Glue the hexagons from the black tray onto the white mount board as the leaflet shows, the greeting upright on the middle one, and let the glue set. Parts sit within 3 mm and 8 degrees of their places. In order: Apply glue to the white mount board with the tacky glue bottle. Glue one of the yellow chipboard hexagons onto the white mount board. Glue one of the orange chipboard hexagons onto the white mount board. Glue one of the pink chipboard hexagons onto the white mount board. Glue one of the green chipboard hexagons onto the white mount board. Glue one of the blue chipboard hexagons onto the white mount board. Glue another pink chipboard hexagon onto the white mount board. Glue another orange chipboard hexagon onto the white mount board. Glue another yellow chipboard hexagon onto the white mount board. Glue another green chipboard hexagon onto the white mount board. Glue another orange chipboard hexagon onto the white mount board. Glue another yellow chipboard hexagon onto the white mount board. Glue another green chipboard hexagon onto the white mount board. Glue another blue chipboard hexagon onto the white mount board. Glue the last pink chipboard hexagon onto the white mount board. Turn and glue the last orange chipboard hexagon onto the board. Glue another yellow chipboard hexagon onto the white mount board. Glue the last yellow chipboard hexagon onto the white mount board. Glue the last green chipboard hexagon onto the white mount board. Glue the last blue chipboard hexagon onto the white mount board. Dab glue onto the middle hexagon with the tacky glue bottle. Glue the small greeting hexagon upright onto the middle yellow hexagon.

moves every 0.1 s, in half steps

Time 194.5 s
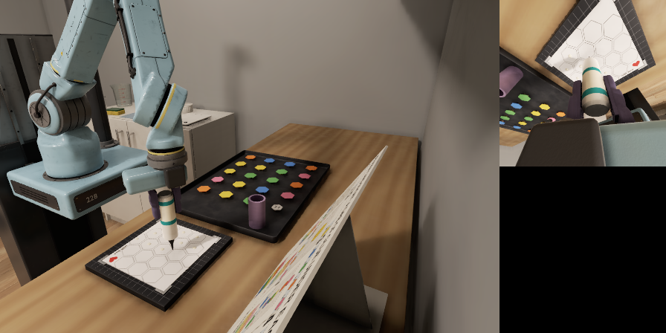C523 R462576370499600500414499448028e434464418

R515512490
R502508499
R502502499
R505492497
R512484493
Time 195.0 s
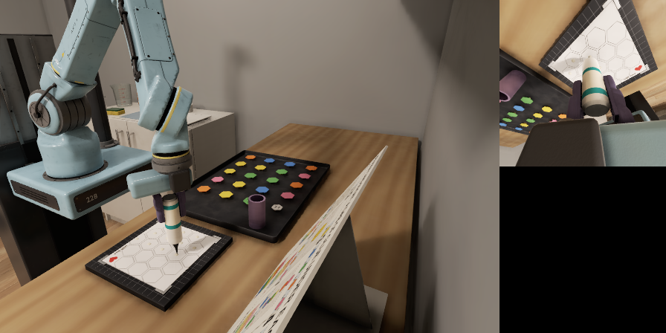C523 R464577369499600500414499448028e436466417

R532490483
R548500475
R537510480e525526491
R514512492e516516496
R502510499e505506497
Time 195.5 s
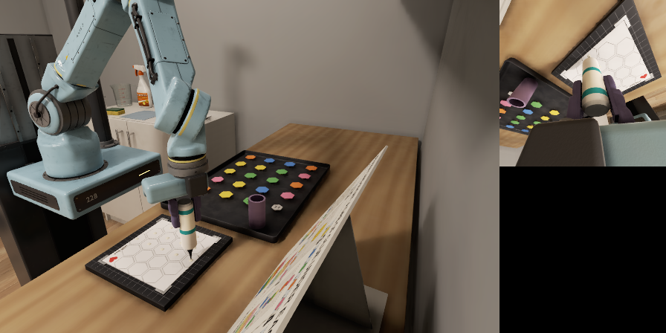C523 R471578365499600500414499448028e441470416

R499502498e499500498
R495490496e494494501
R487484493e488490499
R467490481e483488489
R454498472e480490479
